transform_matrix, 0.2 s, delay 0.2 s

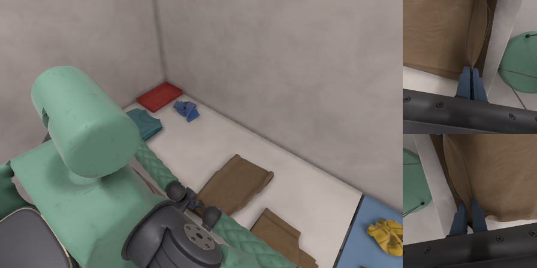R 381 -104 32, 28 17 -94, 95 5 30, 10. L 366 22 32, 29 -17 -94, -96 -5 -29, 3. Base. Camera 17 -348 1124, 51 45 -73, 66 -75 0
right matrix: -0.096 0.954 0.285 0.381 0.984 0.047 0.172 -0.104 0.150 0.296 -0.943 0.032; gripper: 0.010
left matrix: -0.006 -0.957 0.290 0.366 -0.984 -0.045 -0.172 0.022 0.177 -0.287 -0.942 0.032; gripper: 0.003
base: 0.000 0.000 0.000

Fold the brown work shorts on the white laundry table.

right matrix: -0.077 0.939 0.334 0.348 0.984 0.018 0.177 -0.105 0.161 0.342 -0.926 0.030; gripper: 0.005
left matrix: -0.041 -0.943 0.331 0.337 -0.986 -0.016 -0.167 0.022 0.163 -0.333 -0.929 0.030; gripper: 0.001
